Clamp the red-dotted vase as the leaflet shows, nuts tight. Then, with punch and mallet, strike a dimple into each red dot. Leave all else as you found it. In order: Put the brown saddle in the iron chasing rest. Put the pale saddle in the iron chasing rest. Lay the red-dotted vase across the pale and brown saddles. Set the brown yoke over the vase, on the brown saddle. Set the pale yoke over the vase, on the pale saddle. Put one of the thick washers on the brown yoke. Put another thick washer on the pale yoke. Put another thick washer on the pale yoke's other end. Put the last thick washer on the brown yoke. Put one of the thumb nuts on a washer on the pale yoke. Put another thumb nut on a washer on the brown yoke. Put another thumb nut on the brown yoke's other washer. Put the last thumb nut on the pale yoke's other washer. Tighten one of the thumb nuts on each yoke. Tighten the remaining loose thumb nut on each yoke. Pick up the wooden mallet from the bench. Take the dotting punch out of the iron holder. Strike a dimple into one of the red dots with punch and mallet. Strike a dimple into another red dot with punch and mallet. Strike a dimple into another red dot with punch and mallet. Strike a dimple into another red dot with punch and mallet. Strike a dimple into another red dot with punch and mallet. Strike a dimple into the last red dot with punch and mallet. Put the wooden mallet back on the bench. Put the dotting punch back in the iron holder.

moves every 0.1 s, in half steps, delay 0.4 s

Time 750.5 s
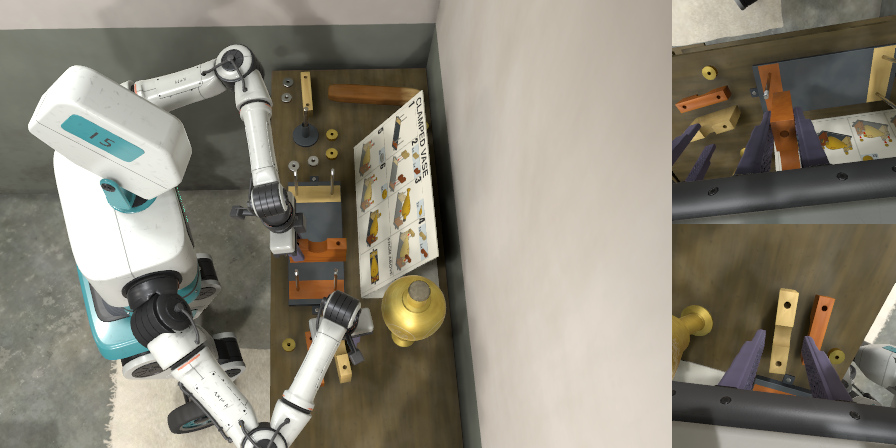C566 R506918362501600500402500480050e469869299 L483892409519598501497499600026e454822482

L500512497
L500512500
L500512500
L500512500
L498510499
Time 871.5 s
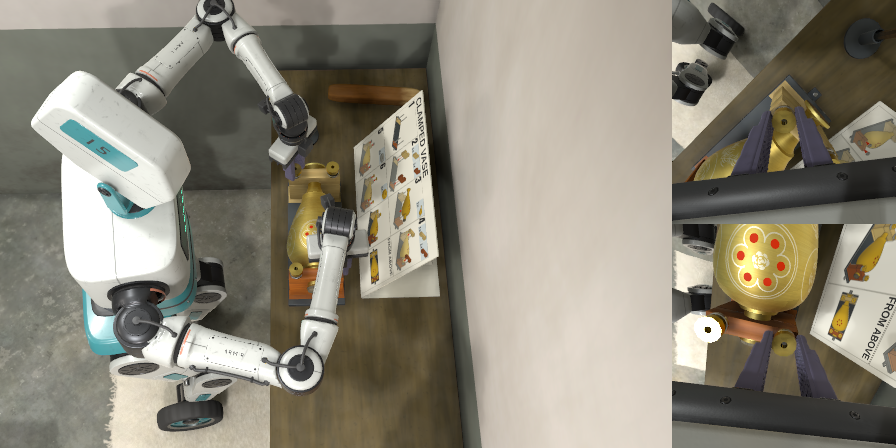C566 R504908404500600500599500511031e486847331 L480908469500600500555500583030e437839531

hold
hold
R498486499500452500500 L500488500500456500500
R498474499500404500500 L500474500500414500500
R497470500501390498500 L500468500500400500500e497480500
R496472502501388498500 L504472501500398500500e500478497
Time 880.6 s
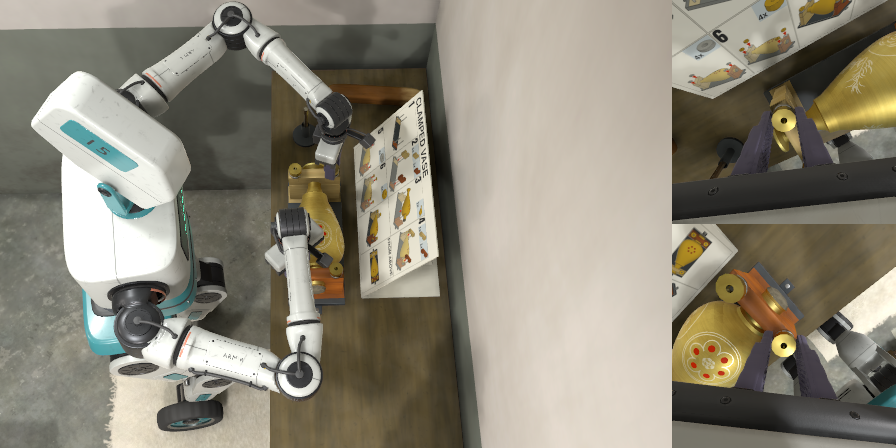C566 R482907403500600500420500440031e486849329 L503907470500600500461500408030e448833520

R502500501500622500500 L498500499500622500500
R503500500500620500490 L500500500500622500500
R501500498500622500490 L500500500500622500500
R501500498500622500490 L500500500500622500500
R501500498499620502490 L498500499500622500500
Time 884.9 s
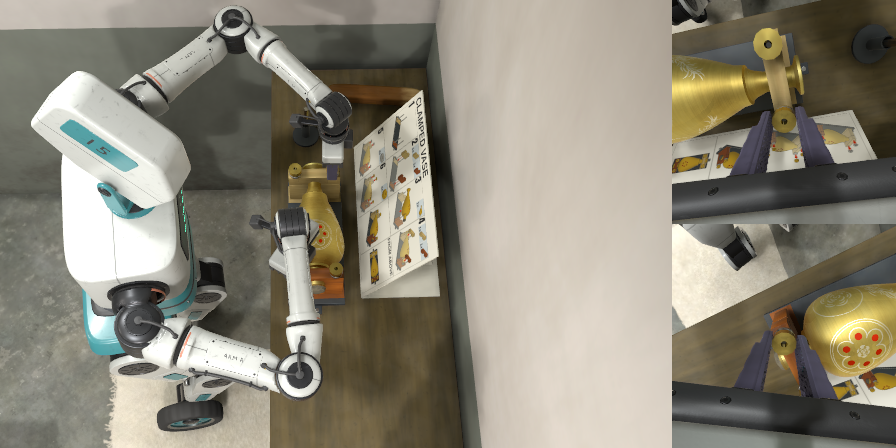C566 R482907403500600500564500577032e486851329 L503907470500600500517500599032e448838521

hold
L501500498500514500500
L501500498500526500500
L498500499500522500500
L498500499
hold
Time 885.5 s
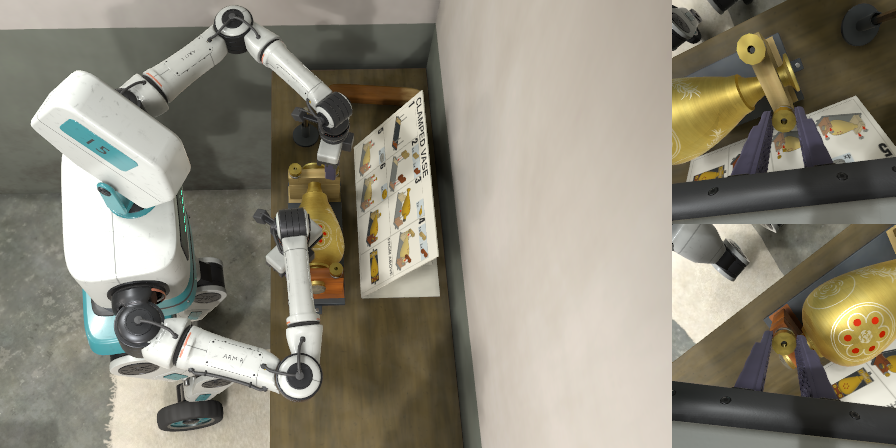C566 R482907403500600500568500573031e485851329 L503907470500600500524500597030e448837521

hold
R500500500500502500515 L498500499500504500516
hold
L498498499
hold
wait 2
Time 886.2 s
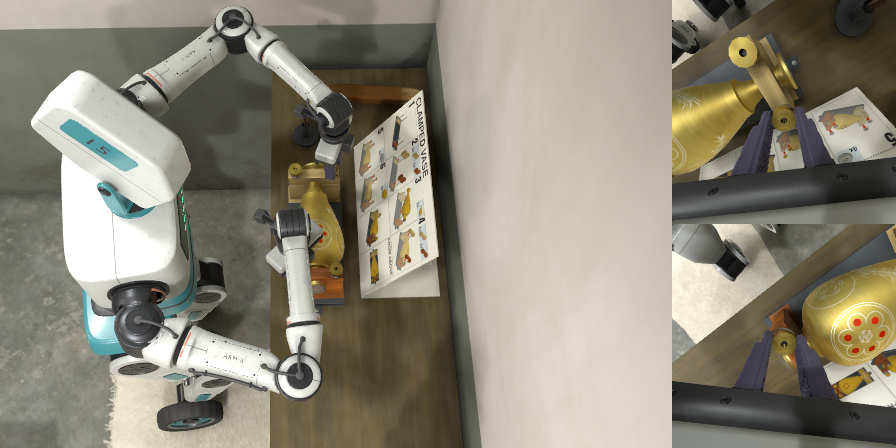C566 R482907403500600500568500573031e485851329 L503907470500600500533500594030e448837521

hold
hold
hold
R500482500 L500482500
R502462501501502498500 L500464503500498500520
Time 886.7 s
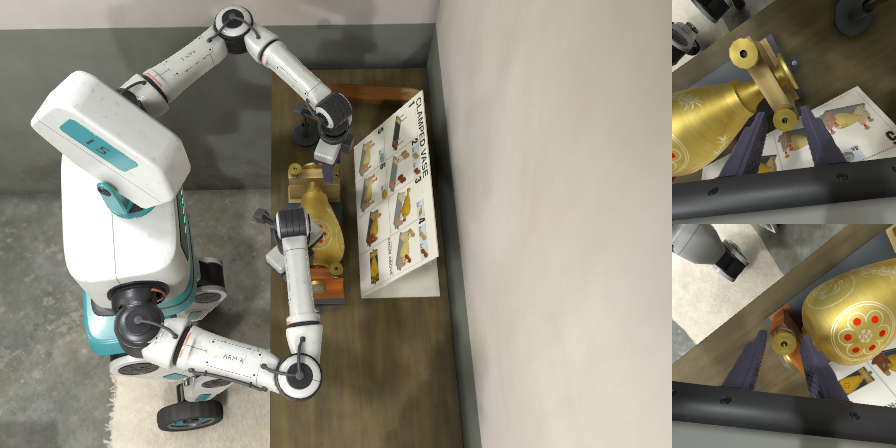C566 R482907403500600500569500573046e485851329 L503907469500600500535500594046e448837521

R513448500511506496500 L502456510498488499500
R528440500525512495500 L506460521500472497500
R551442500544524490500 L513476538499450494500
R571448501563534486500 L519490556496428492500e471492526
R582454500573536489500 L521502569495412491500e465498531
R585454497578534493500 L524510576495406491500e467502528
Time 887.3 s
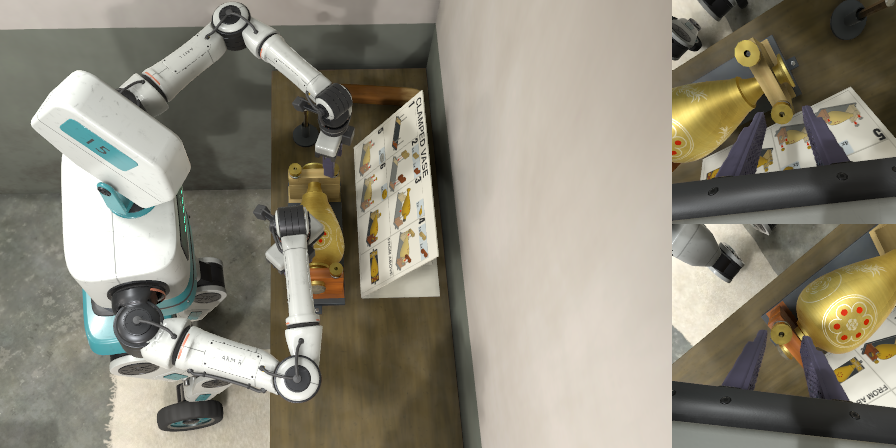C566 R484898403502600506571494570046e485848327 L503899471501600500528500596061e447835521

R585456497578532499500 L524518579492402491500
R582456497580528503500 L524520579490402490500
R576458495577524503500 L524524579488402490500
R569462491569518504500 L524524576485402490500
R553474492550512505500 L525526577483402489500
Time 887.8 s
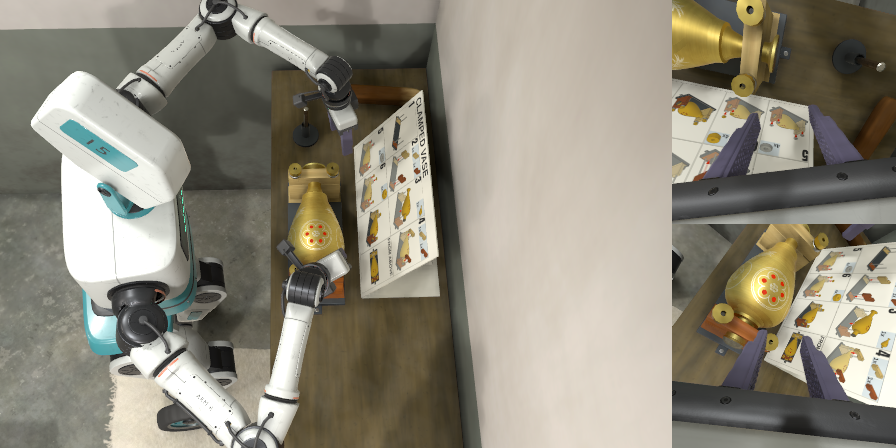C566 R506884402523573565586453522046e462856292 L510899490510599499447506584066e438834529

R535484495532508502500 L525528577482404488500
R516492500516504500500 L524528579480404489500
Re498496499 L522528577478404490500e484512507
L522532577475404490500
L522534577475404490500
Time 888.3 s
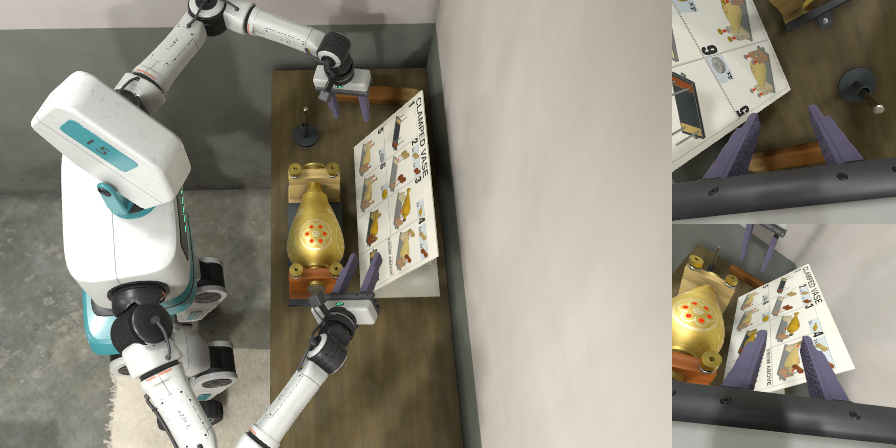C566 R521876400533533589588454484046e449862285 L516905509519598498403519515066e432838534

L525536577472406490500
L525540577470408489500
R500500500 L522546572472414490500
L519548559474426491500
L514546540482450493500
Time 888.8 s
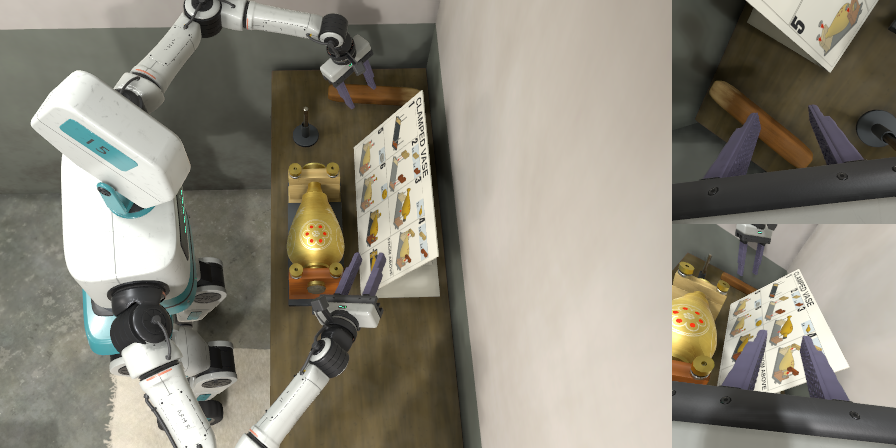C566 R523875400534529590587455481046e449862285 L523914531529596498433519429066e428843537

L508538522490474497500
L502522510497490497500
hold
hold
hold
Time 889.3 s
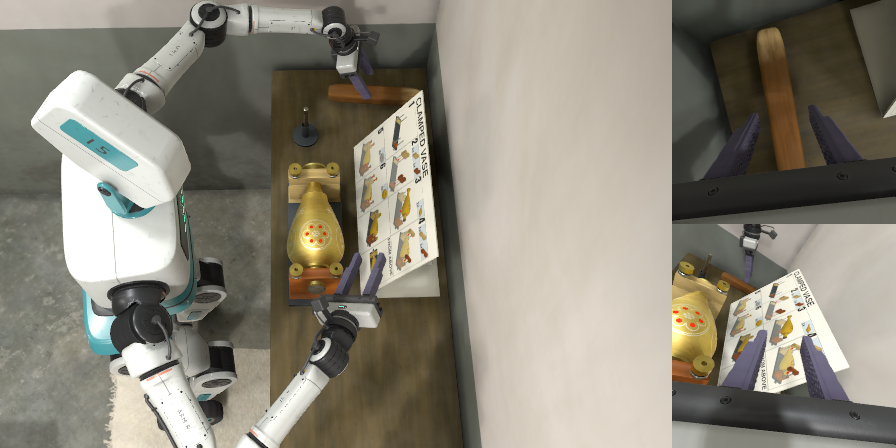C566 R523875400534529590587455482046e449862285 L528927547537593497493500400066e430851535

L500514500
L498530499
L498542499
L500542500
L500538500
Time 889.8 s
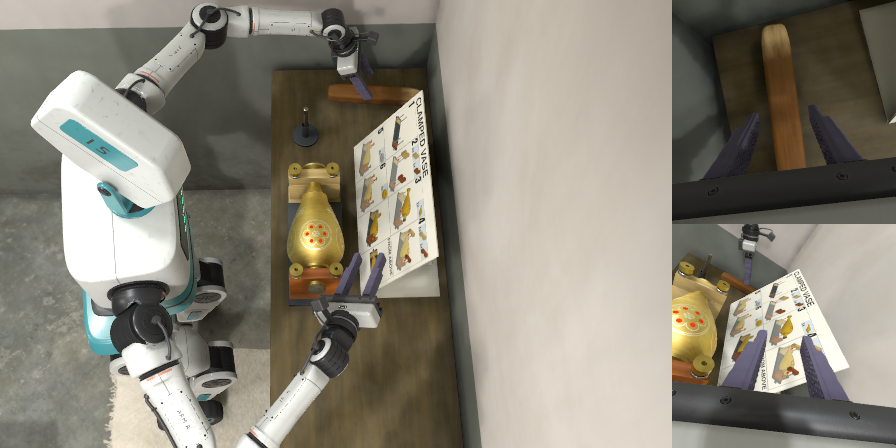C566 R523875400534529590587455482046e449862285 L528928547538593498494500400066e430852535

L500532500
L500518500
L500506500
hold
L500500500500500500460
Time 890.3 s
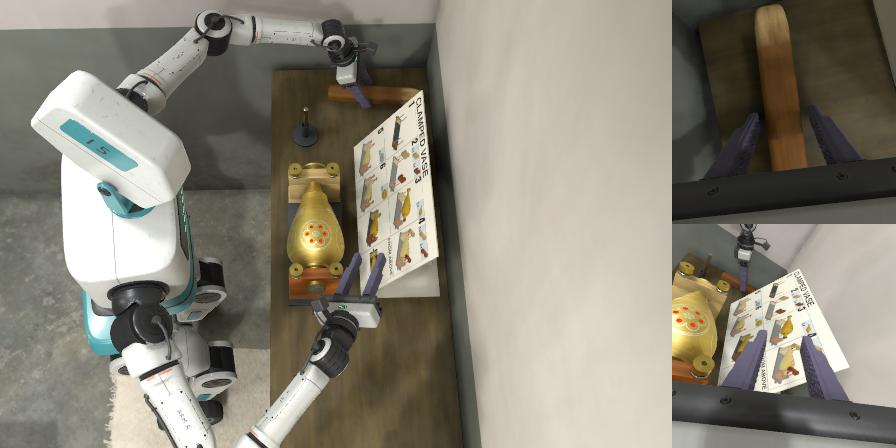C566 R523875400534529590587455482046e449862285 L528939547538593498494500400066e431856534

L500500500500500500460
L500500500500500500460
hold
L500500500499500502460
L500500500500500500490
L500500500502500501490
L500500500500500503490
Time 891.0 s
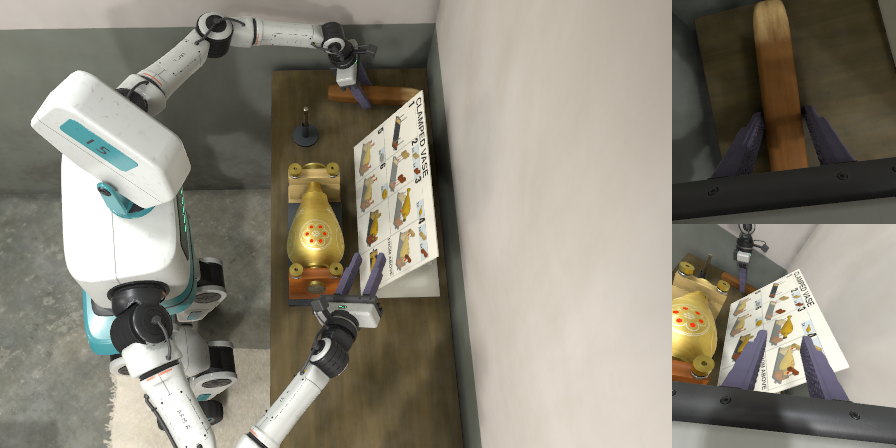C566 R523875400534529590587455482046e449862285 L528941547538593498494500400046e432857533

hold
L500502500500500500500
hold
L500500500
hold
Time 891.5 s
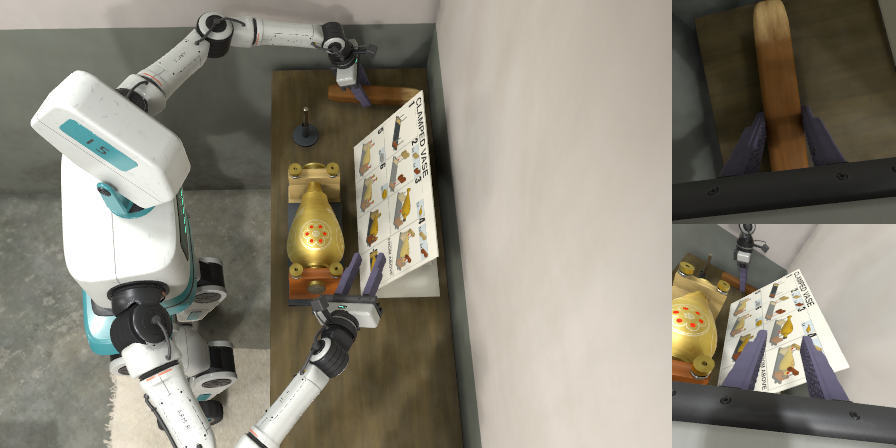C566 R522875400534529590587455482046e449862285 L528941547538593498494500400045e432857533

hold
R499498502502500501500
R497492507506502505500
R494482521512502510500e507498503
R489472532520504516500e512492504
R489460540530506524500e513488506 Le504492501
R489454542534510531500e516482505
R492456542538512539500e519482508
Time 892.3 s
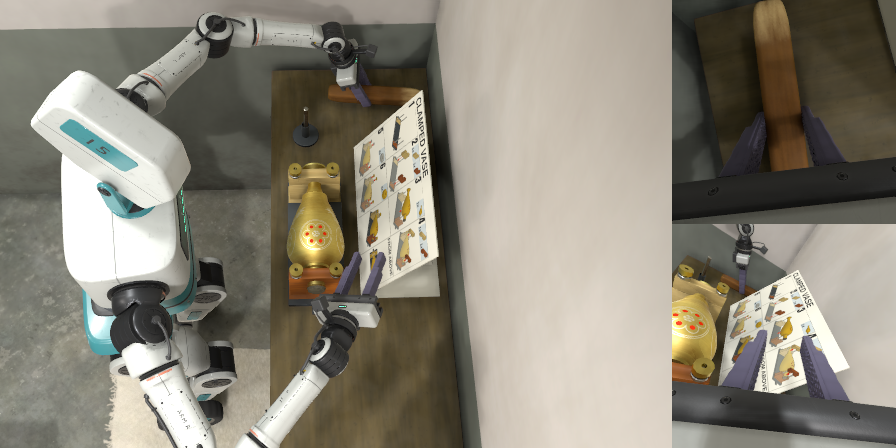C566 R522874400534527590588456480046e449862285 L528941547538593498494500400045e432857533

R497462536539516544500e521482512
R504472527538520549500e519480508
R510484516537522550500
R517502504531526551500
R521514494527526550500e515472507
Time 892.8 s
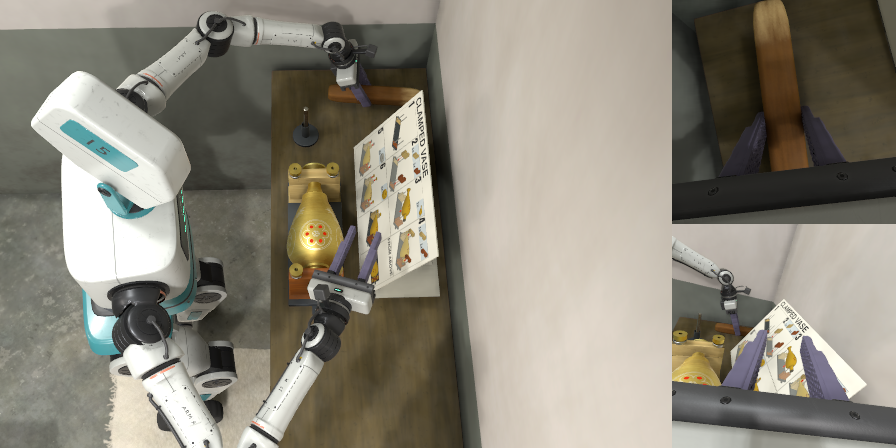C566 R520864411536510593593487465046e453859286 L528941547538593498494500400045e432856533

R523524485520526545500e512470504
R520530478515526538500e509474505
R517532475510524532500e508478506
R514526480507518523500e504484501
R507516488504510514500e503490503
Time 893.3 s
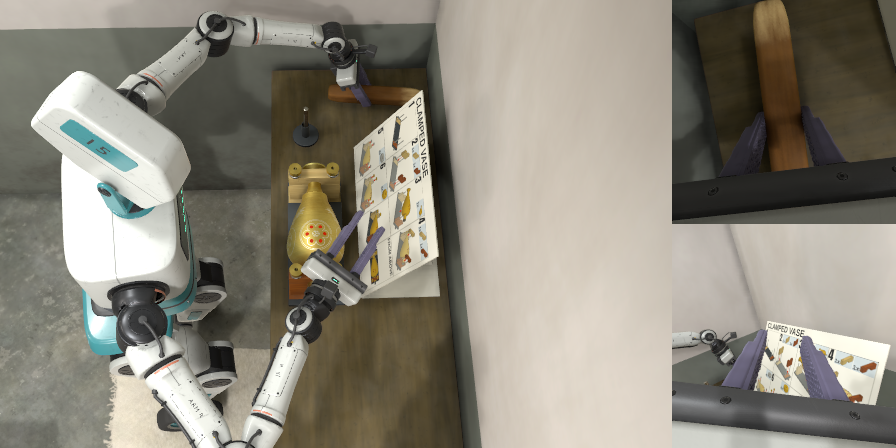C566 R523862414554501584576543450046e458852289 L528941547538593498494500400045e432856533

R502508494
hold
hold
L500482500
L497460497
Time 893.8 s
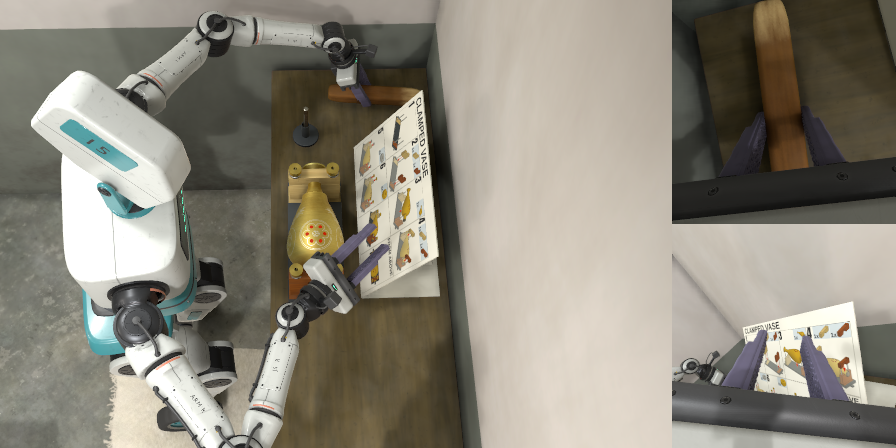C566 R527869409568509573551565444046e460847289 L528941547538593498494500400045e432856533

R500498500 L488424490
L469400478
L449394464
L437400451
L435404440
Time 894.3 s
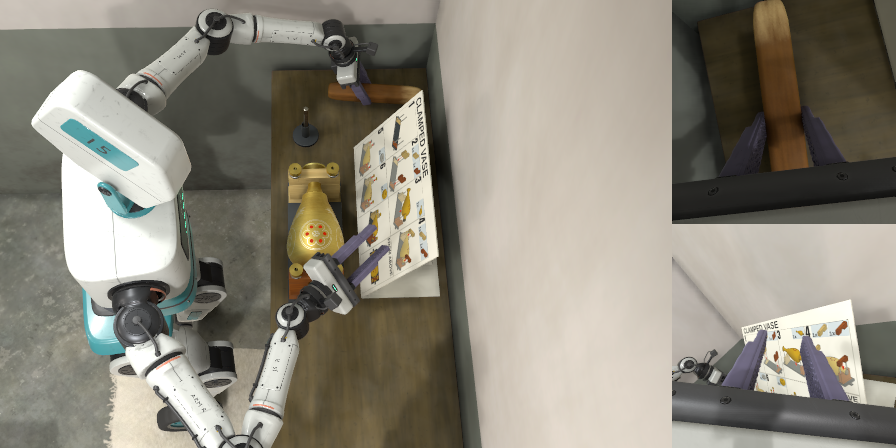C566 R527869409568509573551565444046e460847289 L527935547537593498494500400045e429852536

L443406431
L458408422
L474406415
L491406410
L501408406
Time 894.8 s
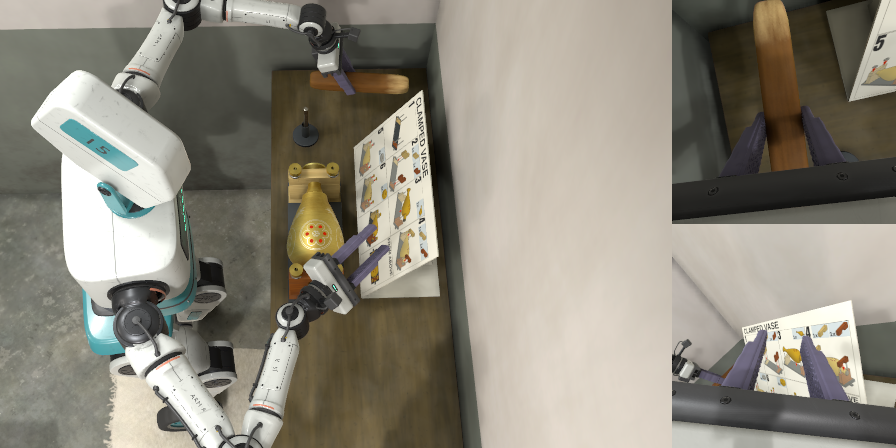C566 R527869409568509573551565444046e460847289 L514911537538593499494501400045e414843543

L510412408e545462482
L514420416e549460478
L512440438e539470480
L509462461e523482488
L505482481
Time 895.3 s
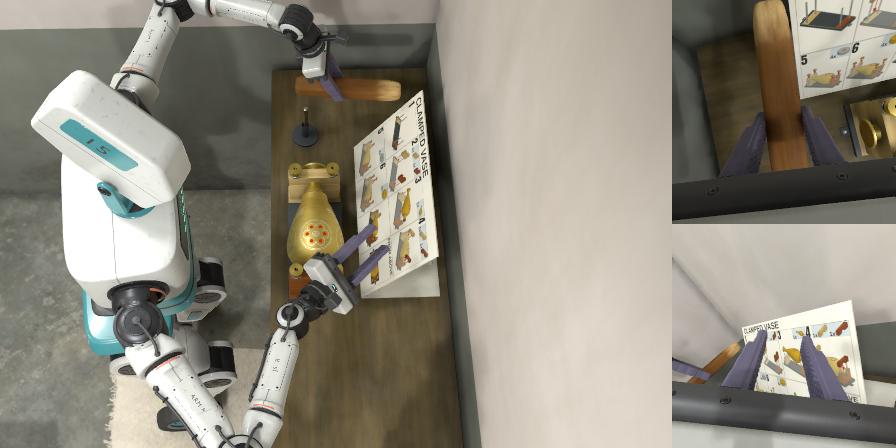C566 R527869409568509573551565444046e460847289 L508886514537593498494501400045e414837543

hold
hold
hold
B500500501
B498500509
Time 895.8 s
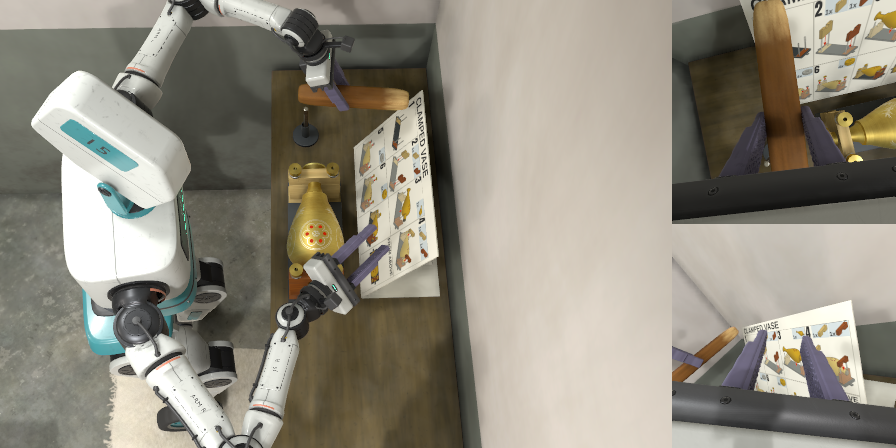C566 R527869409568509573551565444046e460847289 L510873499537593498494500400045e423830538

B495500522
L496496502 B491500538
R497498503 B488499551
B486499561
L499496502 B485499567
R499500502 B484499569
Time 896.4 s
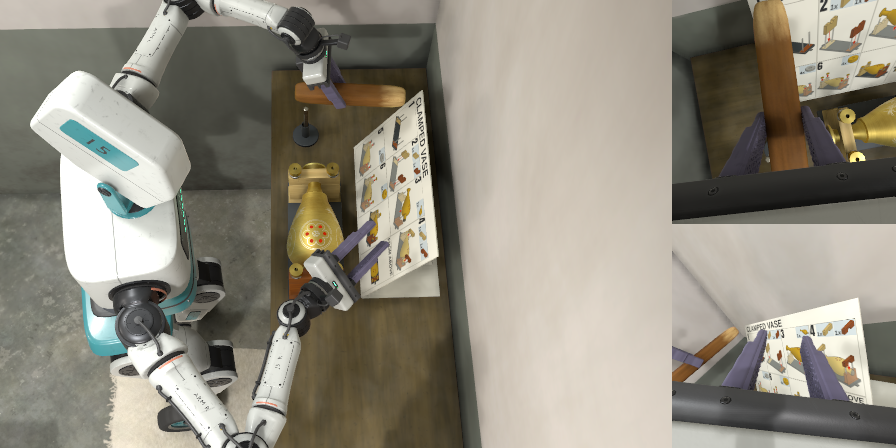C566 R526869415565509576554565447046e465847294 L504873504537593500498500400045e412830540

B484499567
B486499561
L500498497 B489500551
R503500497 B492500538
L503498500 B495500522
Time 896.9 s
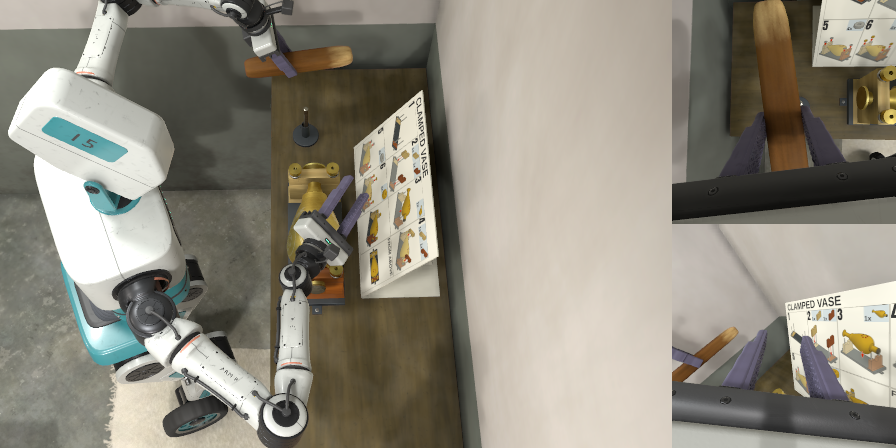C566 R514869443547509588564565459046e480847310 L473873526537593508520500402045e379830540

R501500496 L504498498
L505498497
hold
R500500500
hold
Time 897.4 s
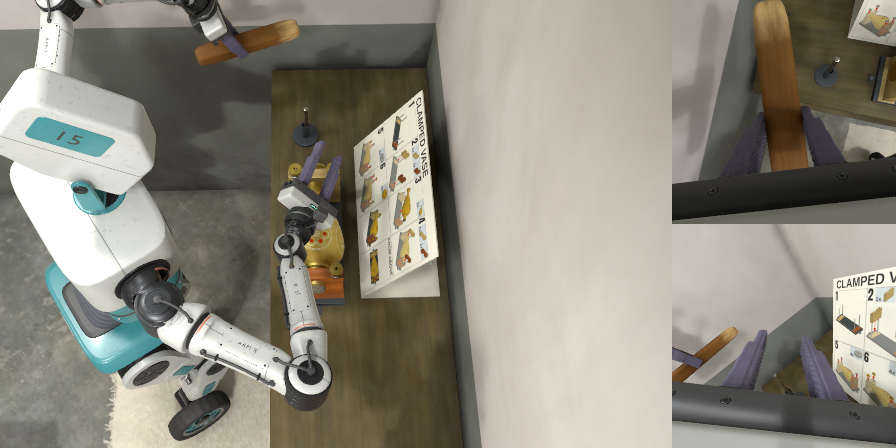C566 R500869462531509595570565471046e490847325 L446872537535593514537500407045e350830535

hold
hold
R494510513495502496494
R486524530489506494500
R477542554480510489500
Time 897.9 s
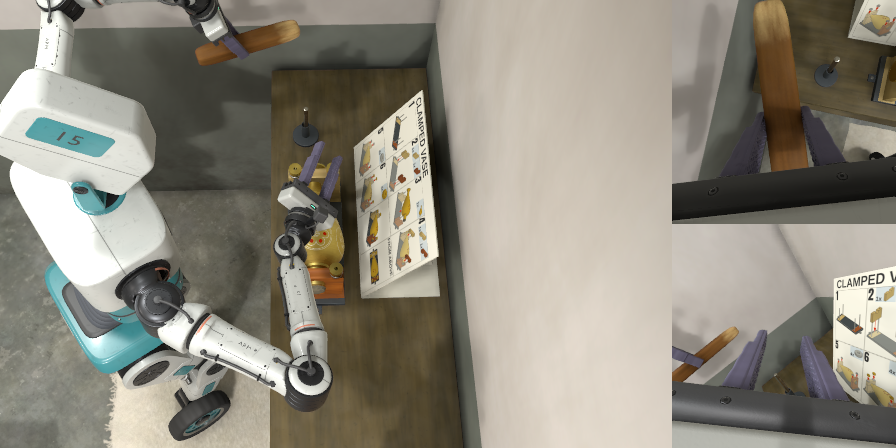C566 R500869462531509595570565471046e490847325 L447873537535593514537500407045e351830535

R469562573471514485500e537480638
R463574583465516482500e526482671
R461576587464518481500e508490681
R459576585465518479500e484498682
R459578585465516479500e461510672
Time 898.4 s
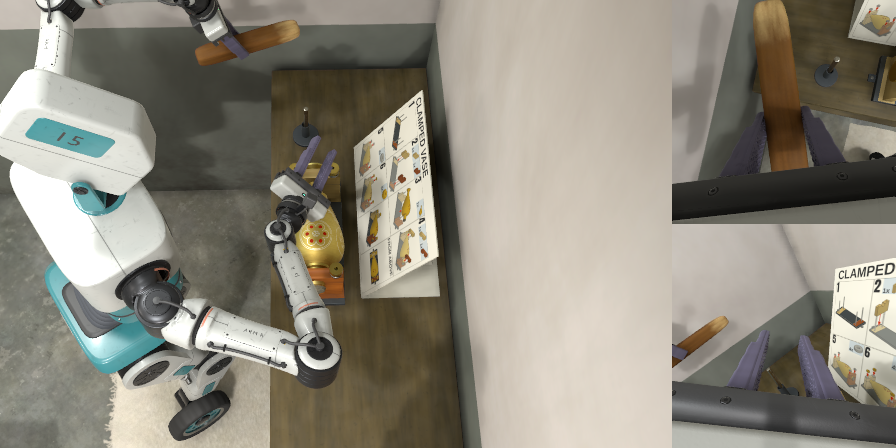C566 R497876471537517591572557460040e494846336 L447873536535593514537500407045e351830535

R460580584465516482500e440516663
R460580581468514482500e424524647
R464582574470512483500
R467578563473512486500
R477564541482508491500
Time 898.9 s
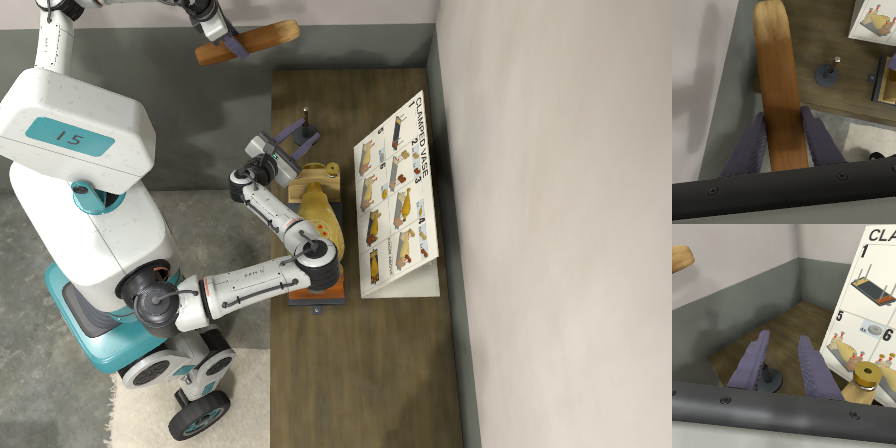C566 R487897495555537575571526435040e494845384 L447873537535593514537500407045e351829535

R488544521491502495500
R498522509
hold
R499500502
hold
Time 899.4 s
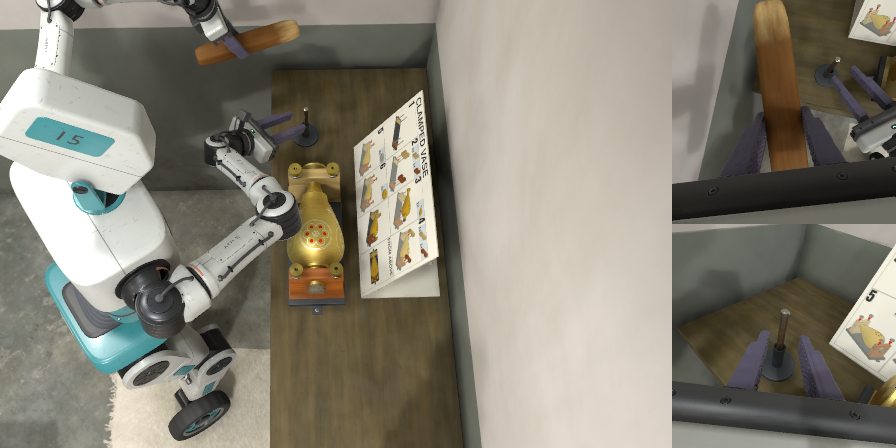C566 R480917511568545558565500424040e474855415 L447873537535593514537500407045e351830535

R502502501e499496502
R509506508e496498505
R519512515e496508502
R525518520502500501500e492512507
R525518523
R522516520
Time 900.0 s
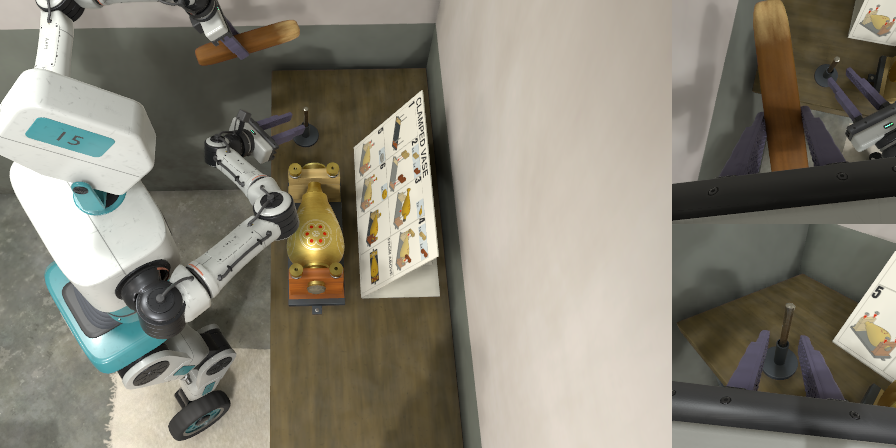C566 R480919512567545558566500424040e472857416 L447873537535593514537500407045e351829535

R519512515
R511506509
hold
hold
R498500499500500500460
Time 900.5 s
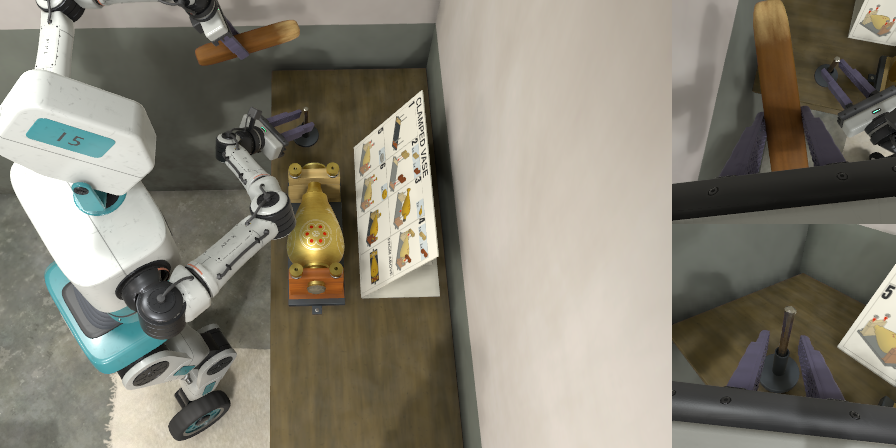C566 R486923517567545558565501424040e470859417 L447873537535593514537500407045e351830535

hold
hold
hold
hold
hold
hold
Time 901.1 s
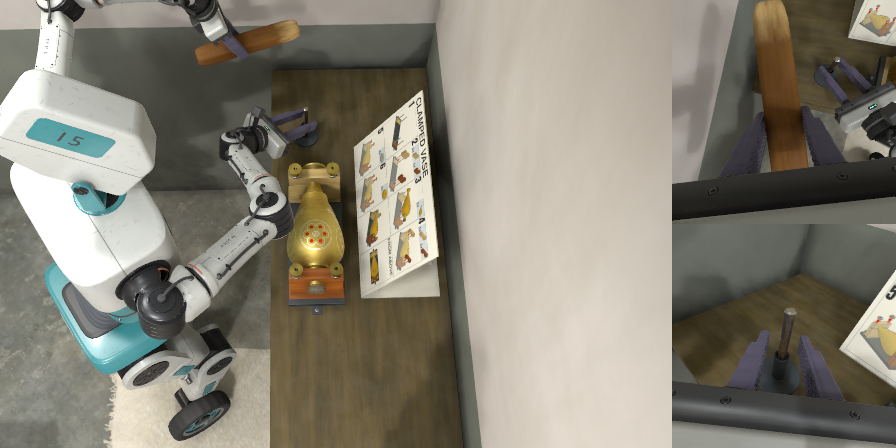C566 R487924518567545559565501424040e470860417 L447873537535593514537500407045e351830535

hold
R500482500 L505494481493502499500
R500462500 L513490459481506498500
R500434500e514460496 L522484425467510496500
R501416496e519444492 L530478396454514496500
R502412481496496502500e533434478 L537472378447518493500
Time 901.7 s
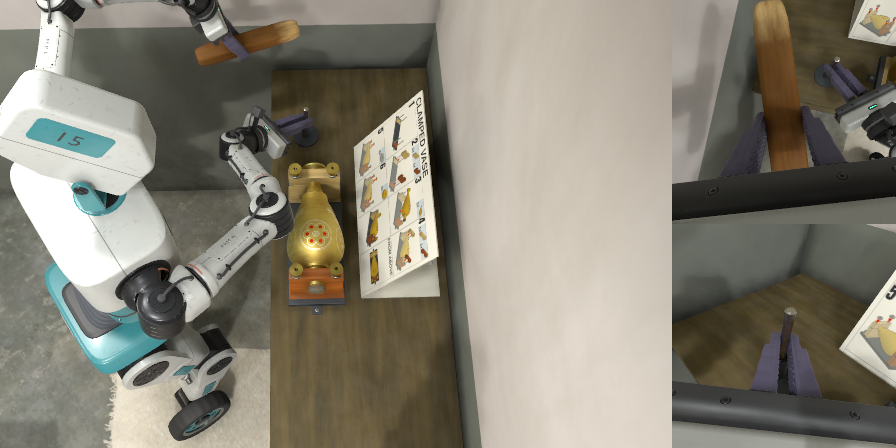C566 R487924518567545559565501424011e470860417 L447873536535593513537500407045e351830535

R502424463490488502500e550434458 L539470372442518492500
R503428436487478503500e566428425 L539466372442516492500
R504434413483470505500e572422399 L539464372442516489500
R504442400483466505500e568424375 L539462372442516486500
R502446396485464503500 L538460374442516486500
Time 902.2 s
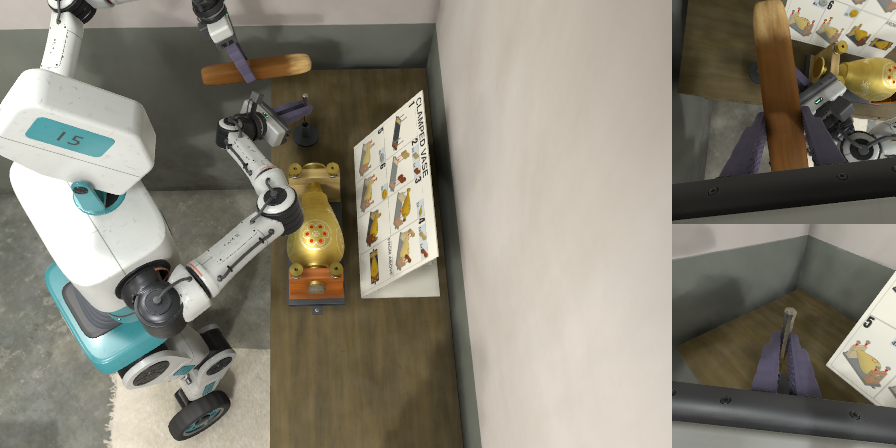C566 R487903514564548560569499427011e478845411 L455867507536587466522457413045e359832535

R502452393485460503500 L537460375442516486500
R502450393487458503500 L537462375439514487500
R500452392489460501500e505452342 L535464371440516488500
R497454395490460500500e485456347 L534466376444516486500
R496462407493464499500e473468365 L530470390452512487500
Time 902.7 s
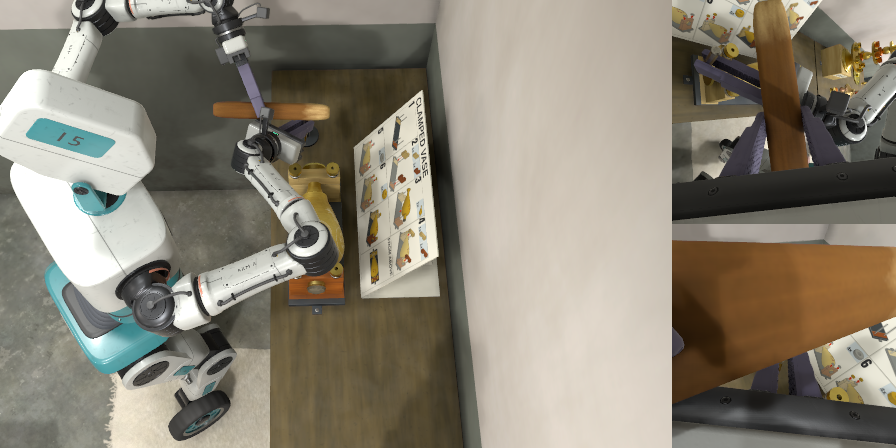C566 R488887487540558570589493454011e494827376 L465856473535551421504415447045e370843534

R498472416493468499500e464476389 L524474406459508490500
R499478422496470499500e464494399 L519474425466508491500
R499484422501470498500e468538400 L513480449475506493500
R502492422506468499500e470576401 L511488468484502495500
R500504423506470499500e467588414 L506492479488500496500
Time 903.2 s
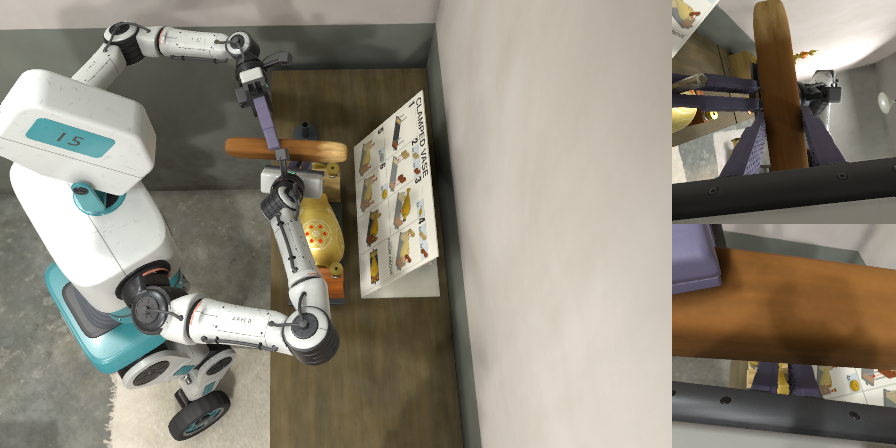C566 R487877462515561578599492486011e492821340 L473848446529505404491401492045e380860529

R501526429507474498500 L502494488
R501544444507478498500
R502546468
R502536488500496500500 L499500502
R500518497
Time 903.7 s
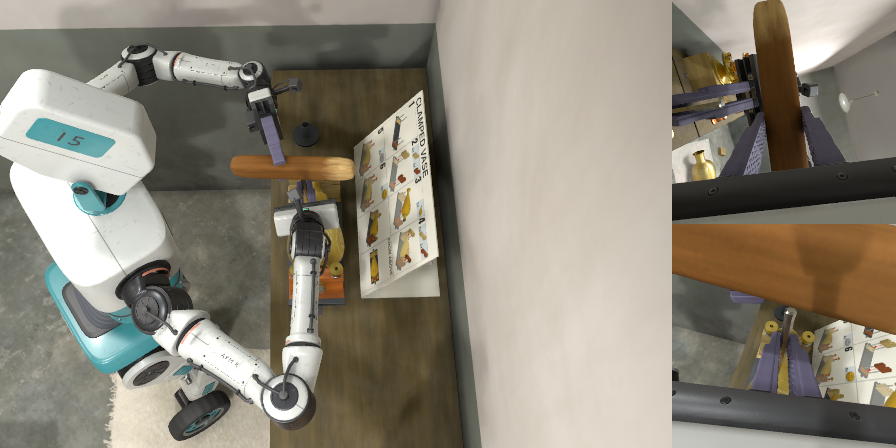C566 R486876439492558581598490516011e479836310 L476844435526486404486402511045e388871521

hold
hold
R501506498
R501510498
R501512498
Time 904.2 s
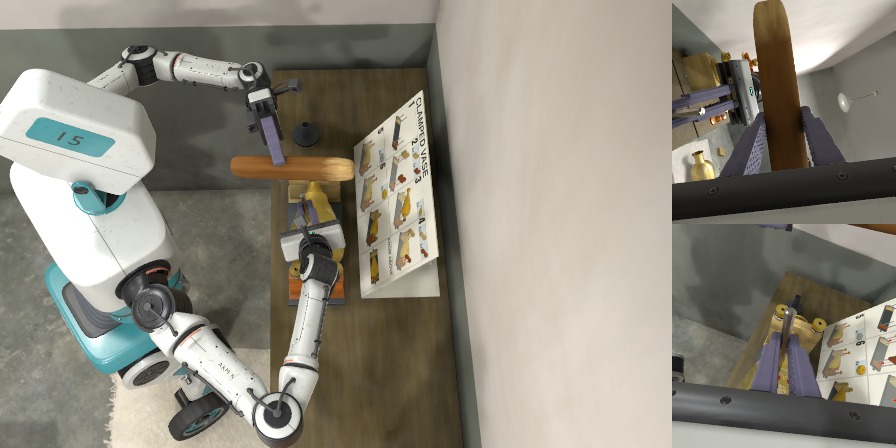C566 R487884435488557581597490522011e477840307 L476844435526486404486401511045e388871521

R501510498
R501508498
R501508498
hold
hold
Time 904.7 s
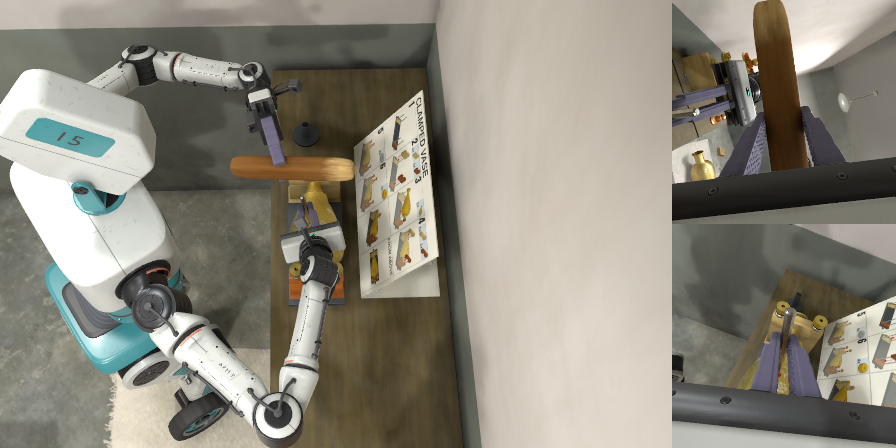C566 R487886434488557581597490522011e477840307 L476844435526486404486401510045e388871521

L519632487
L533736475
L510580490
L481356513506500505500e494416552
L475322515e499394561
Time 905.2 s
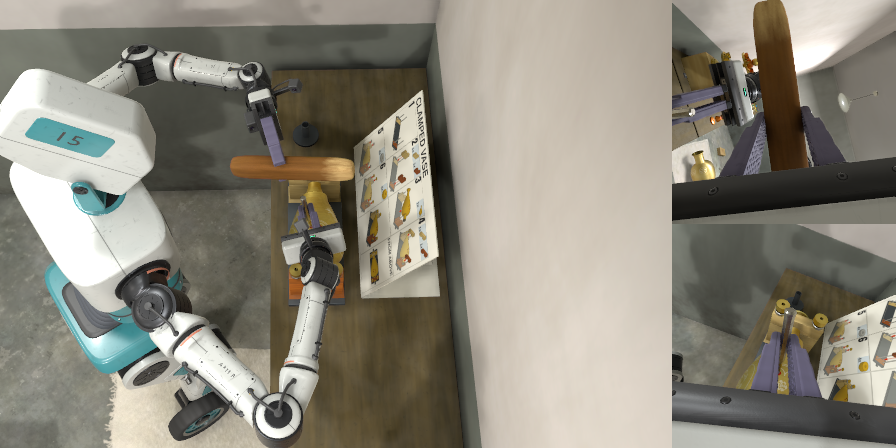C566 R487887434488557581597489522011e477841307 L477854434526487404486401509045e389875519

L482416506
hold
hold
L503520497
L520630485
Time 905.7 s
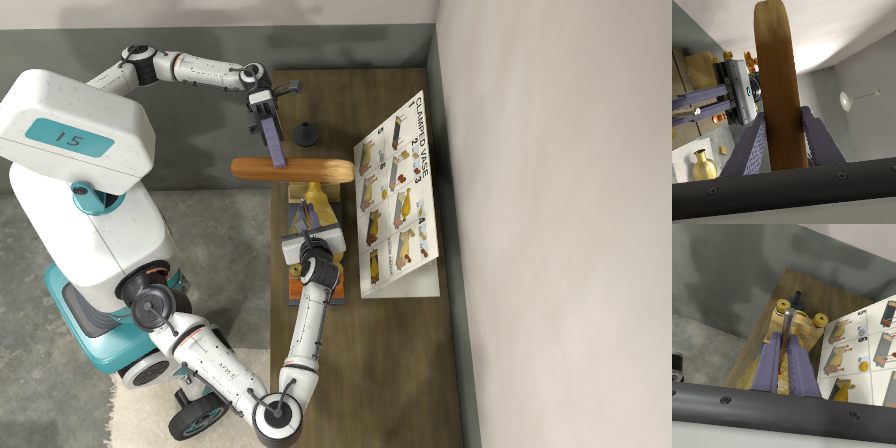C566 R487887434488557581597489522011e477841307 L475844434525487404486401510046e389870521

L534722476
L512568492
L483356512508498506500
L477322515
L482412506
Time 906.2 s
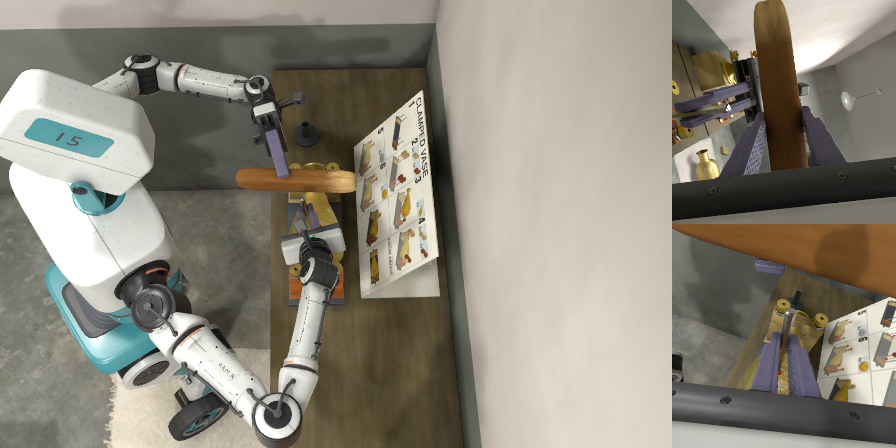C566 R487887434488557581597489521011e477841307 L479867433524482405484402515046e389884513

hold
hold
L504520498
L519632487
L532726477e505598440
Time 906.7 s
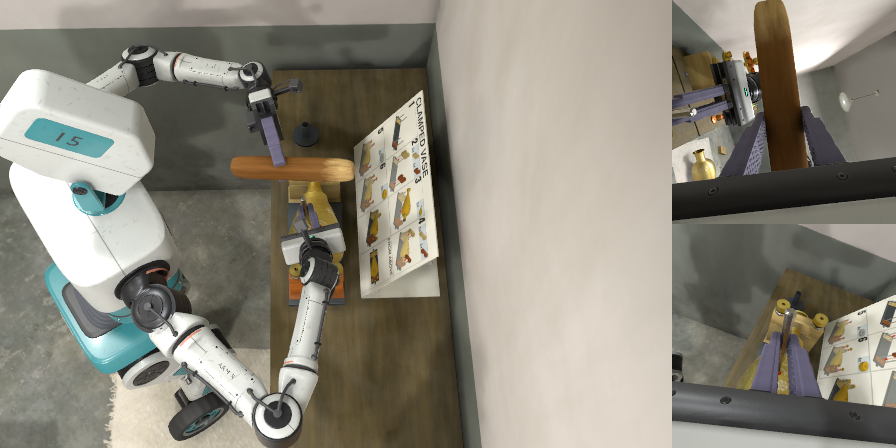C566 R487887434488557581597489522011e477841307 L476844435525487404487401510046e389871521

L509572492
L481360513506498505500
L476324517
L482412506
hold
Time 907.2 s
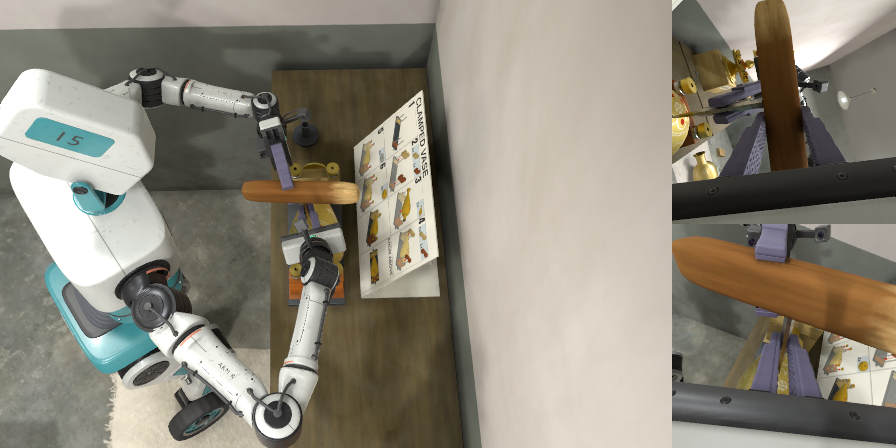C566 R487887434488557581597490522011e477841307 L479867433524479405483403517046e390883514

hold
L500496500
hold
hold
L500496500
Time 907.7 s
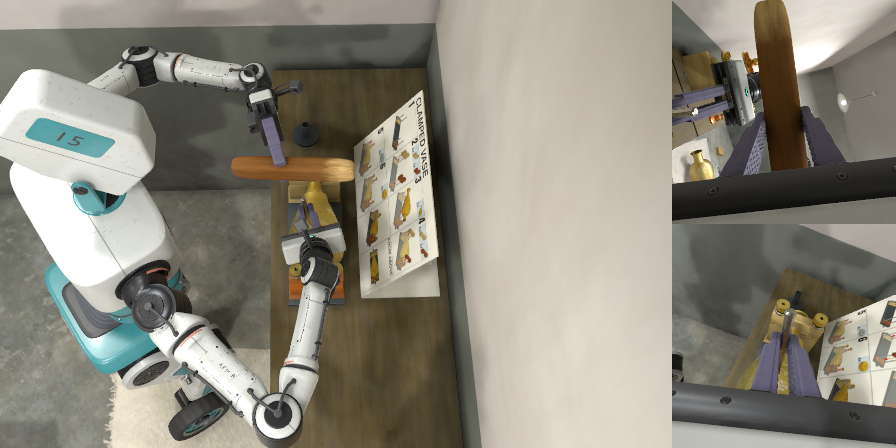C566 R487887434488557581597490522011e477841307 L476845435525486404487401511046e389871521

hold
hold
hold
R499490502 L489502491502500494500
R496482502501500498500 L478504480503500490500
R489484491506500492500 L464504468504500485500
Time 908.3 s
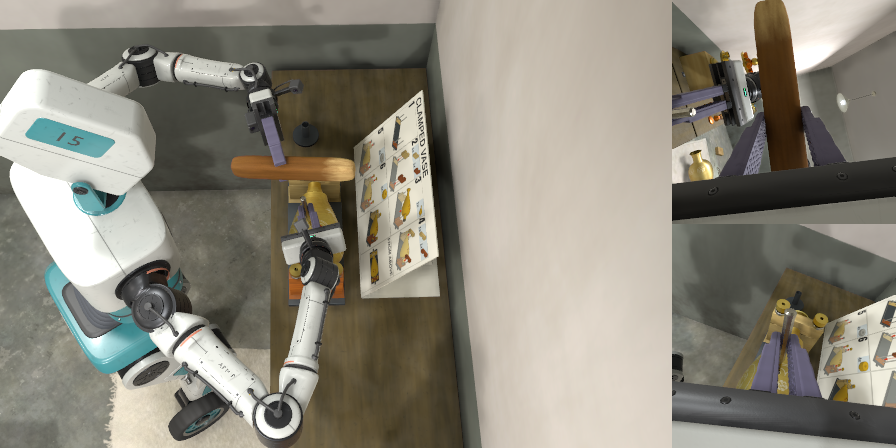C566 R487887434488557581597489522011e477841307 L476844435525486404487401511046e389871521

R482494478510498485500 L456506462507500482500
R477502471512498482500 L459504464505500484500
R479504472511498483500 L470504473504500488500
R490506484508498491500 L484502487
R499510494 L495500496500502497500
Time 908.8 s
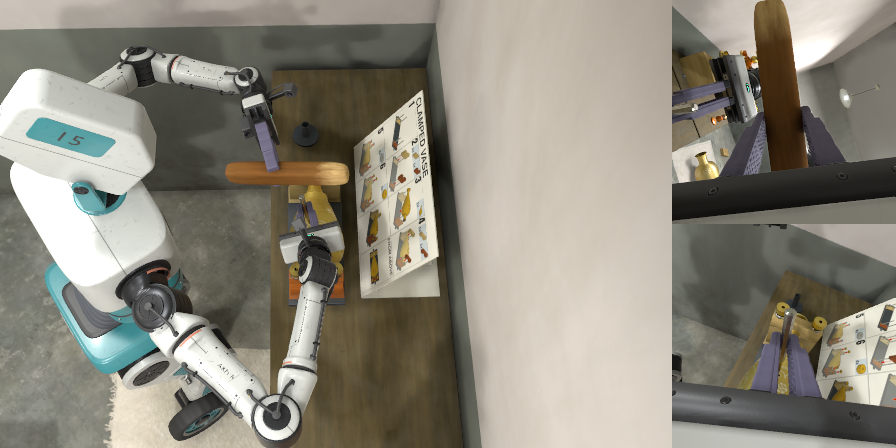C566 R486885434489556582597487522011e476841305 L471845431525486404481402509046e386873522

R503510500
R502506501
hold
R500502500
hold
